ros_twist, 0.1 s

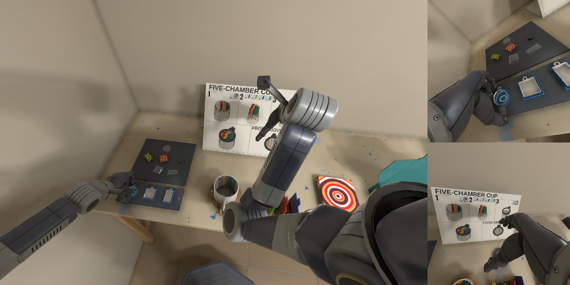R 456 -281 1096, 27 25 -93, 64 -77 -2, 96, tips 15 -12 123, 21 106 124, 4 106 125, -13 107 122, -28 104 102. L 493 213 824, -2 -8 -100, -98 22 1, 28, tips 16 -17 107, 16 -77 108, 6 -43 74, -10 -40 66, -21 -39 59. Base. Camera 107 -18 1517, 61 -16 -78, -25 -97 0

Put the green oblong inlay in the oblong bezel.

right_twist: {linear: {x: 0.000, y: 0.000, z: 0.000}, angular: {x: 0.00, y: 0.00, z: 0.00}}
right_gripper: {position: 0.096}
right_thumb: {thumb_x: 0.000, thumb_y: 0.000, thumb_z: 0.000}
right_index: {index_x: 0.000, index_y: 0.000, index_z: 0.000}
right_middle: {middle_x: 0.000, middle_y: 0.000, middle_z: 0.000}
right_ring: {ring_x: 0.000, ring_y: 0.000, ring_z: 0.000}
right_little: {little_x: 0.000, little_y: 0.000, little_z: 0.000}
left_twist: {linear: {x: -0.001, y: 0.002, z: 0.051}, angular: {x: 0.00, y: 0.00, z: 0.00}}
left_gripper: {position: 0.028}
left_thumb: {thumb_x: 0.000, thumb_y: 0.000, thumb_z: 0.000}
left_index: {index_x: 0.000, index_y: 0.000, index_z: 0.000}
left_middle: {middle_x: 0.000, middle_y: 0.000, middle_z: 0.000}
left_ring: {ring_x: 0.000, ring_y: 0.000, ring_z: 0.000}
left_little: {little_x: 0.000, little_y: 0.000, little_z: 0.000}
cmd_vel: {linear: {x: 0.000, y: 0.000}, angular: {z: 0.00}}
